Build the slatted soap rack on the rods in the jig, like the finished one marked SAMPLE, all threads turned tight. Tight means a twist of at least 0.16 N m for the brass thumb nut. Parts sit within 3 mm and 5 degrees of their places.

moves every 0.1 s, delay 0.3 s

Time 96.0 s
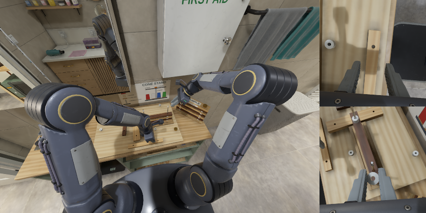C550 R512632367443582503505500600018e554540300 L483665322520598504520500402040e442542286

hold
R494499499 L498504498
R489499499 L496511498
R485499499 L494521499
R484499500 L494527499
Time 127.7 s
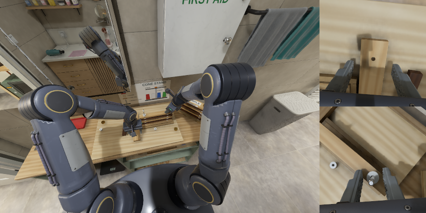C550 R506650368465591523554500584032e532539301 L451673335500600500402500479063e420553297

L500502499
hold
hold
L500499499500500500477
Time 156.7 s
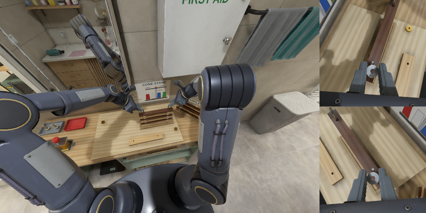C550 R508631367445582517531500595019e526537295 L465631358551582526546500411018e414542279

R499502499 L501502500
R501504499 L500504499
R501505499 L500506498
R500504499
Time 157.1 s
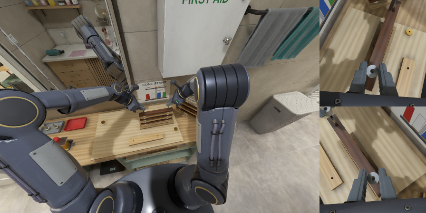C550 R505631368445582517531500595019e525537295 L467632359551582527546500411018e415543280

hold
hold
hold
R501504499 L500504499
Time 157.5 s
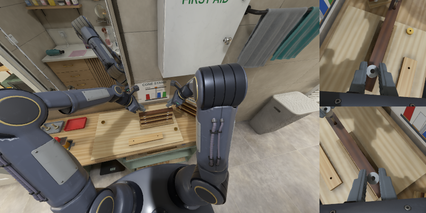C550 R506633368445582517531500595019e525537296 L467634359551582526546500411018e415543281

R501509499 L501510500
R500516499e494506511 L501516500
R500518499 L500519499
R500516499 L499517498
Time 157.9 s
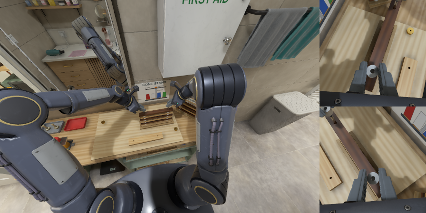C550 R506635368445582517531500595019e525538297 L468636359551582527546500411018e415544282

R500511499500500500513 L499520498499500502514
R500506500 L500519499
hold
L500498498
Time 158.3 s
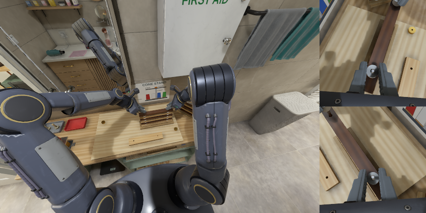C550 R506641368445582518531500595019e523540301 L467640359552581527546500411019e414545284

hold
R500500499
hold
hold
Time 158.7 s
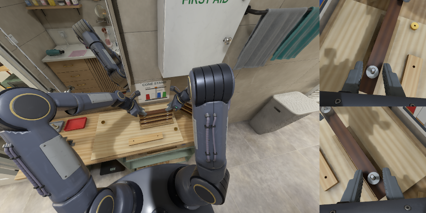C550 R506642368445582518531500595032e523541301 L468643359551582526546500411032e415546286

R501499499
R503498498 L497497497
R506495497500499500530 L493495495500500500509
R512491494 L483492492
R516489490 L472491489
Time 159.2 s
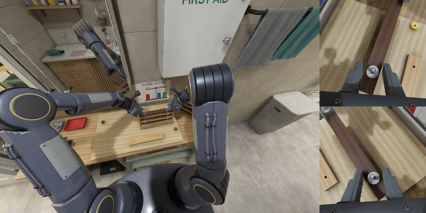C550 R506642367445582518531500595032e524541302 L468643359551582526546500411032e415546286

R514491482500498500500 L460496490500496500500
R509495474501496500500 L452505492500493500500e478501485
R498501467500494500500 L450513494500489500500
R486506463500492501500 L448516496500487500500
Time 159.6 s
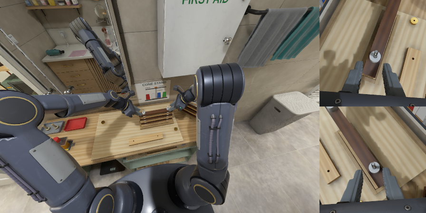C550 R511639363445582517529500596043e528538298 L456640355550582527548500412041e410544279

R472511464500491500500e495497490 L449517496500486500500
R462514468500490500500e486500495 L448518497500486500500
R455517472500489500500e479503501 L448518497500485500500
R454518476500489500500 L450518497500486500500
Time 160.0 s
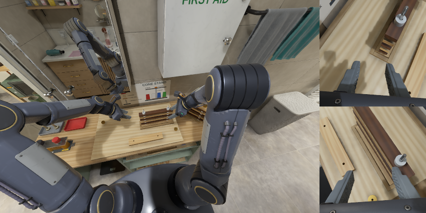C550 R507641350443581512519500598062e531535292 L436646354545582535562500421041e402546275

R454518477500489500500 L450517497500486500500
R454517478500489500500 L450517497500486500500
R453518478500489500500 L449518497500485501500
R453518478500490500500 L449518496500485501500
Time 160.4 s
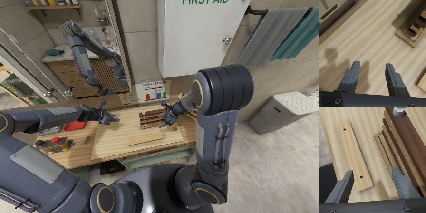C550 R490648341442582503506500600062e524536292 L417653353538582543575500434041e396548273

R454519479500490500500e468514504 L450517496500486500500
R457519480500490500500e467515503 L451516497500487500500
R464517483500492500500e472514504 L457516498500490500500
R474514487500494501500e480511504 L466515500501494501500
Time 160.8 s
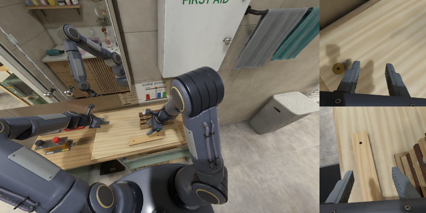C550 R468656331443582494489500599062e510541295 L393661352527582550588500453041e388554272

R486510492500496501500e488509505 L481512503
R495508496 L493509505500499501500
R500505499 L500505505
R501503500
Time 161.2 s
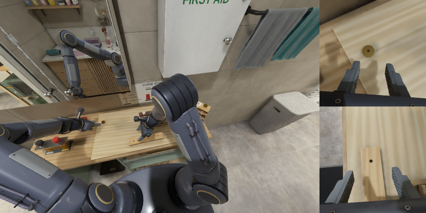C550 R457662326444582488479500598062e503545296 L379667352522582553592500462041e384559272

L501499500
R501500499
hold
hold
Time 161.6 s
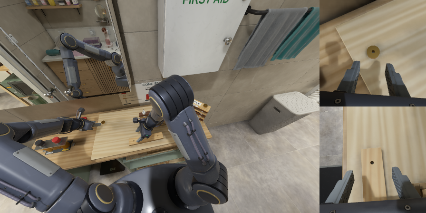C550 R456664325444582488479500598062e501547297 L378669353521582553593500462041e382561274

hold
hold
R502499500 L502499500
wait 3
R503504499 L504501505500499500500
R504511499 L507503513500497500500
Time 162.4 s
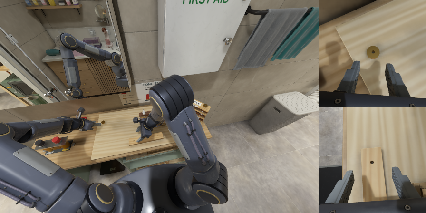C550 R456665325444582488479500598062e501547298 L378669353521582553593500462041e382561274

R506520500500499500500 L509509521500493500500
R507526500 L509514523500491500500
R506527499 L508518517500494500500
R504524499e490518515 L505517509501497500500
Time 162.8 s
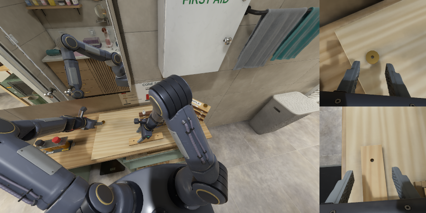C550 R457669325444582487478500598062e500550301 L380671359519582554594500467041e383563279

R501515499 L502512502
R501507499 L501507499
R501501499
L501500499
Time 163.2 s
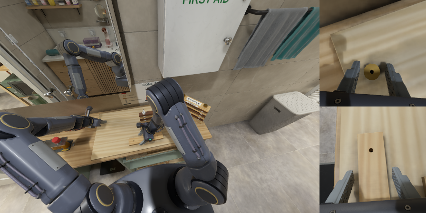C550 R459679325444582487478500598062e496556307 L382679363516582555596500473041e382569283

hold
R501500500500500500477 L501499500500500500477
L501499500
hold
hold
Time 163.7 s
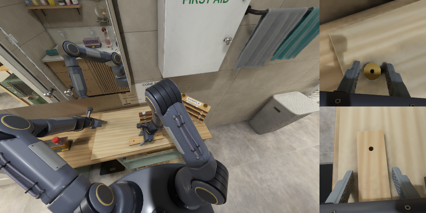C550 R459679325444582487478500598062e496557308 L382679363516582556596500473041e382569283

hold
hold
hold
hold
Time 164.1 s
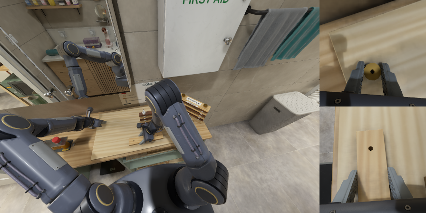C550 R459679325444582487478500598047e496557308 L382679364516582555596500473026e382569283

R501495499 L501499499500500500492
R502490499
R505478502
R508466506
R513457511
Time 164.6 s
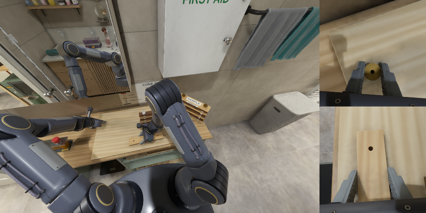C550 R459678325444582487478500598047e497556307 L382679363516582555596500473026e382569283

R518454516e521475479
R521455519e520479480
R522455519e521482482
R523456519e522484484
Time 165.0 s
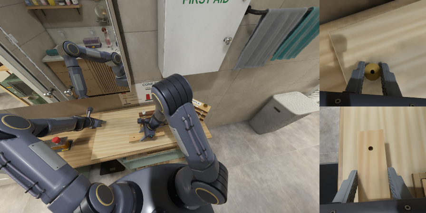C550 R462667328444582487478500598047e503548302 L382679363516582555596500473025e382569283

R523455520e522485485
R522456521500501500500e520488488
R521458522e517491492
R515469521e509497499
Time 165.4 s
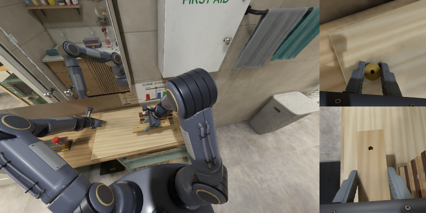C550 R470648336444582487478500598047e512540294 L382679364516582555596500473025e381569284

R510482520
R504493516
R501500512
R499502507
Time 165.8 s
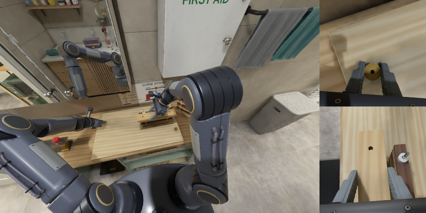C550 R478631346444582488479500598047e519537291 L382680364516582555596500473025e381570284

R500501504
hold
R501500500
hold
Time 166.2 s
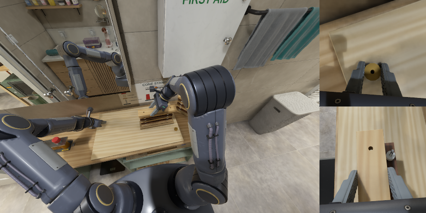C550 R479631351444582488479500598047e518538294 L382680363516582555596500473025e381569283

hold
R499499505
R498499512
R497499517
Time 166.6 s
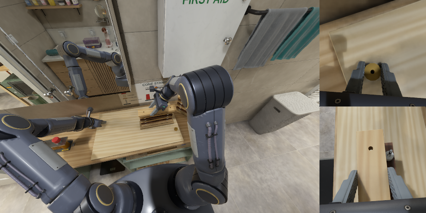C550 R479631351444582488479500598047e518538294 L382680363516582555596500473025e381569283

R497499518
R497500515
R499501510
R500501503
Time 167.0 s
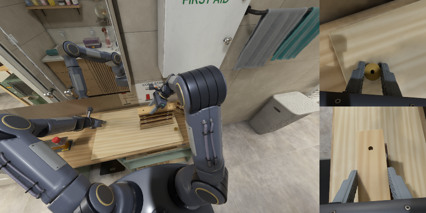C550 R477631355444582487479500598047e516540297 L382680363516582555596500473025e381569283

R501502500
R501503499
R501504500
R501506499
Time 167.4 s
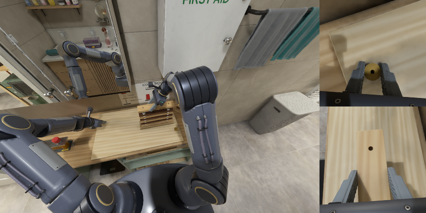C550 R476632360444582488479500598047e515543301 L382680363516582555596500473025e381569283

R501508499
hold
R502501499
hold
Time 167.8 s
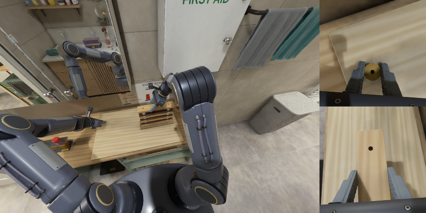C550 R476635360444582488479500598047e514543302 L382680363516582555596500473025e381569283

hold
R501503500
R501508500
R501510500
R501508499e494505504
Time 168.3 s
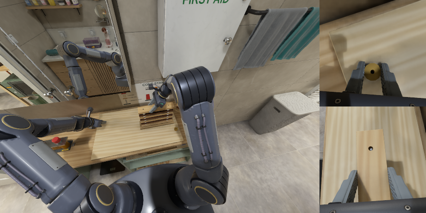C550 R476636360444582488479500598047e514544302 L382680363516582555596500473025e381569283

R501504499
hold
hold
R501500499500500500513 L501496499
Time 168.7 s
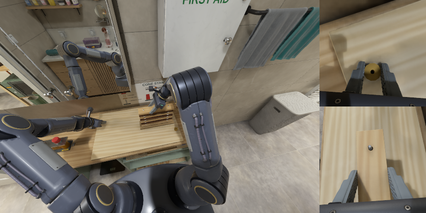C550 R476640360444582488479500598047e512545304 L382679363516582555596500473025e381569283

L501492499
L504485499
L509480497500502500500
R502496499 L520475494500506500500
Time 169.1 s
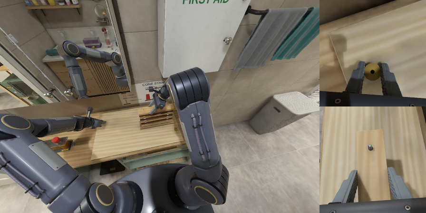C550 R476640360444582488479500598047e512545304 L382679363516582555596500473025e382569283

R502493499 L531474490501510500500
R502487498501499500500 L543472487501513500500
R503482497501497499500 L550472486501515500500
R508482494501493497500 L553471487501516499500
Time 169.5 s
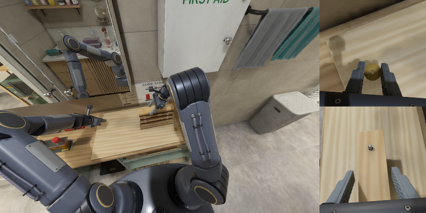C550 R477639360444582488479500598060e513545303 L389669361520581554594500466025e386561280

R513485491501488496500 L554471488501517499500e515481489
R516491487502484495500 L552470491500516500500e517482492
R517495486502482494481 L553468494500517500500e521483494
R518498486503482494500 L551468496499516500500e522484496
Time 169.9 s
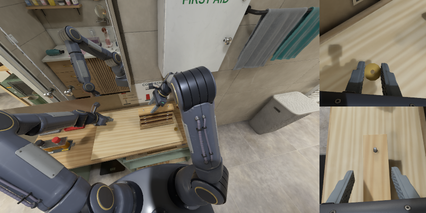C550 R479632358448584484470500595060e514542300 L410658356532580550584500446025e393552275

R519500486503481494500 L551468496499516500500
R518501486504481494500 L550467496500516500500
R518503487504481494500 L551468497500516500500
R518505488504482495500 L549470498499515501500
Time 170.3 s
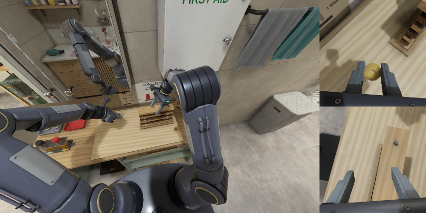C550 R486631353461589475446499584055e515541299 L431645354542581541569500428025e402545272

R518507489504482495500 L547474499499514501500
R518509490505482495500 L539481500500511500500
R517511491506481496500e497499496 L529489501500508500500
R517513493506481496500 L519497503
